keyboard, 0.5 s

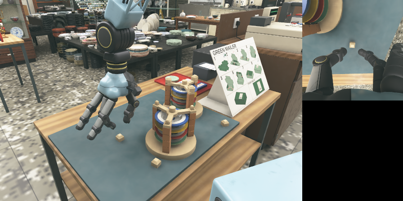R -109 383 579, -3 100 -3, -74 -5 -67, 33, tips 0 -30 176, 30 118 163, 0 27 178, -30 125 157. Camera 480, 0 47 88, 100 0 0

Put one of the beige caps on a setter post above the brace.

> a3 f18 index 0 1 -1
